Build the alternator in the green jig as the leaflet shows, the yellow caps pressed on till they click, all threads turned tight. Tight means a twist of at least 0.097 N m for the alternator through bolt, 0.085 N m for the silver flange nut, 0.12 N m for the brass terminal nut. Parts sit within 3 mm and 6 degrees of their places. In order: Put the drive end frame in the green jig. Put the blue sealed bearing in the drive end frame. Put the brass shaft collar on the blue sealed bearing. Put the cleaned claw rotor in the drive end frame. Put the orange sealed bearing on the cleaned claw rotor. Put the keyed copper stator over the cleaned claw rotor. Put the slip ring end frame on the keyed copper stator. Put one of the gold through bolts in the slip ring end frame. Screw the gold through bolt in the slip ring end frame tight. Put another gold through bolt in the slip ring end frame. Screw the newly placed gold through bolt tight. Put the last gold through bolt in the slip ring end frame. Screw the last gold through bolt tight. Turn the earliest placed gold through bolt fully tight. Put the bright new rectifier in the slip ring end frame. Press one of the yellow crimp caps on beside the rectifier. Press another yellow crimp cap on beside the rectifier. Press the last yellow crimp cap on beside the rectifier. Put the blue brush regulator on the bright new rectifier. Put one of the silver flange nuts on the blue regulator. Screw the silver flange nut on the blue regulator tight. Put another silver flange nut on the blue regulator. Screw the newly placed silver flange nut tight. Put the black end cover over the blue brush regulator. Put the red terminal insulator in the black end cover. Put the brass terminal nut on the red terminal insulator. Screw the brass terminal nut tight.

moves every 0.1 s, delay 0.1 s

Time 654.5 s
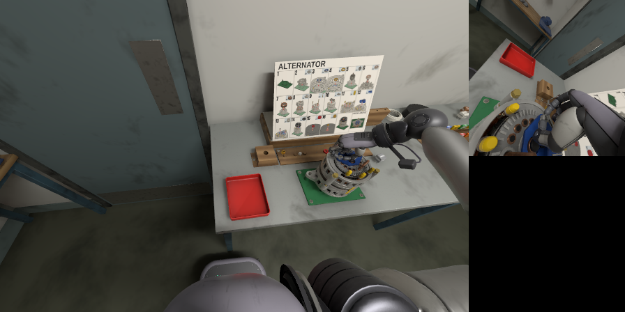C555 R588614328500600500408500540004t515527590i515550592m505536562r492534555e613577248 E494554

R499499500t500502499i501498499
Rt501509496i502493495m500500498r500500498
Rt502516493i503489492m500500497
R499499500500504499500t501515492i502487491r500500498
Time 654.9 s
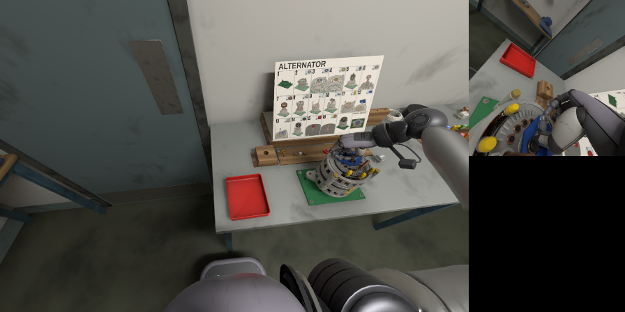C555 R588614328500600500408500540003t515526590i516549591m505537561r492534554e613577248 E494554

R499499500500522499500t501514494i502487493m500500497r500500498
R499500500500542499500t501509497i502492496m500500497r500500498
R499500499501557500500t500507497i500493496r500500498
R499500499501563500500t502509496i500492495m500500497r500500498
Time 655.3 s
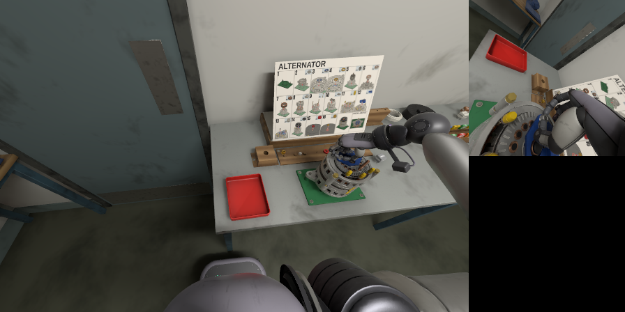C555 R588614328501600500422501563003t514527590i517548592m506537557r492534552e613579245 E494554

R500500499501564501500t502511495i501490494r500500498
R500499499501565501500t502512494i502488493m500500498r500500498
R499499499501565501500t502513493i502487492m500501498r500501498
R498499499501556500500t502510495i500490494m500500499r500500499
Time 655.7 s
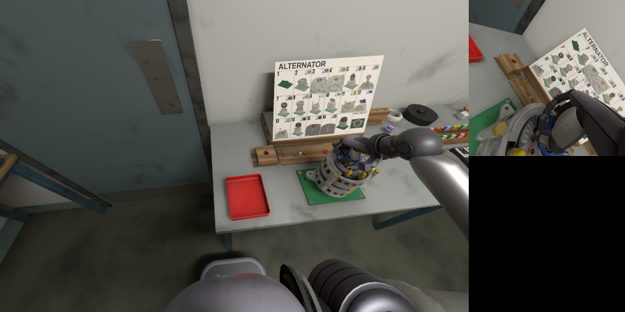C555 R589614328500600499482501598002t514528590i518549592m506537555r492534549e613582235 E494554

R498499500501518500500t501502499i498496498m500500501r500500501
R498500500500476500500t501499500i500501500
R499500500500443500500t501497500i501502500
R499500500500429500500t500496500i500504500
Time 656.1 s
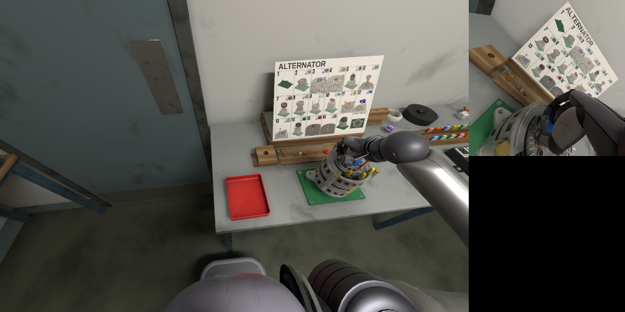C555 R588614328500600499498501600004t514527590i516550592m506537555r492534550e613581235 E494554

R499499501501425500500
R498498502501425500500t500503501i499499500m500500507r500499506
R498498501502443501500i499499500
R497497501502466501500
